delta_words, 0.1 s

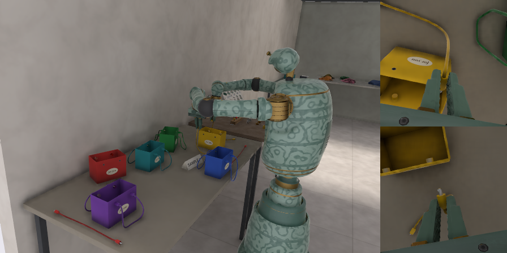R 182 537 1810, -7 99 -14, -87 1 49, 11. L 85 538 1638, 12 98 17, -87 2 50, 11. Base. Camera 688, 2 31 95, 100 -6 0

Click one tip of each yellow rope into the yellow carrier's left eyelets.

R left 26 down 37 near 1 tipleft 1 close 10 L left 21 down 37 away 17 tipleft 1 close 10 B500500500
